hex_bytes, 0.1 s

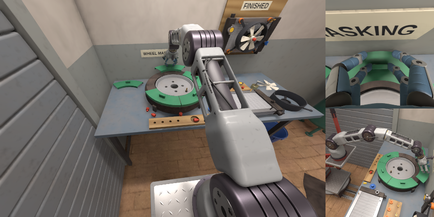R 61 387 904, -6 84 53, 99 0 11, 56, tips 18 -36 146, 18 36 147, -18 25 151, -18 -25 151. Base. Camera 551, 0 72 69, 100 0 0

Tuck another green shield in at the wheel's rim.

7D280C7E78008008008F8800800800800800800800800800800800800800800800
